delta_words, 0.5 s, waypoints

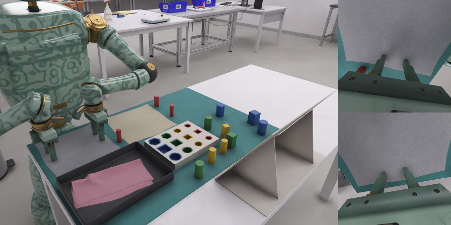R -431 601 743, 0 100 0, 66 0 -75, 48. L -285 601 870, 0 100 0, -66 0 75, 47. Base. Camera 1367, 1 49 87, 100 -1 0

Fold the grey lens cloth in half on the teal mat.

R down 4 tipaway 0 close 9 L down 4 tipaway 0 close 11 B500500500
